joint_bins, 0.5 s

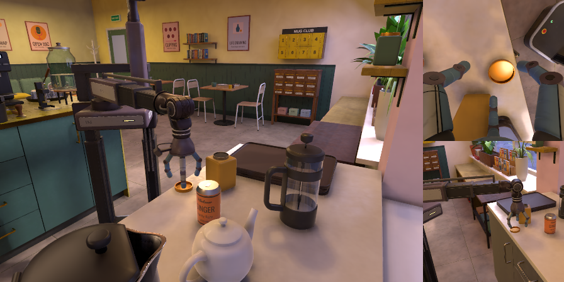R joints -34 130 130 0 -90 -146, 628 395 58, 0 0 -100, -100 0 0, 93, tips 0 -55 147, 47 27 147, -47 27 147. Torso joints 770. Camera 1428 404 464, -94 11 -33, 12 99 -1

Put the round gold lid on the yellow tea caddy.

128 128 128 128 128 128 168 128 128 128 128 128 128 128 128 128 122
